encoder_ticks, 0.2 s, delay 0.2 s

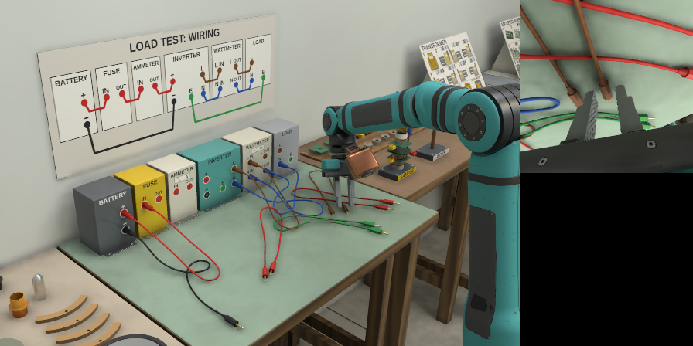R joints 39 7 106 6 89 -165, 506 -336 24, -23 33 -92, -82 -57 0, 24. Camera 106 1005 742, 40 -82 -42, -90 -44 0
2497,2127,3254,2118,3066,167,24

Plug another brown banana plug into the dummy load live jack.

2500,2129,3262,2123,3053,164,0
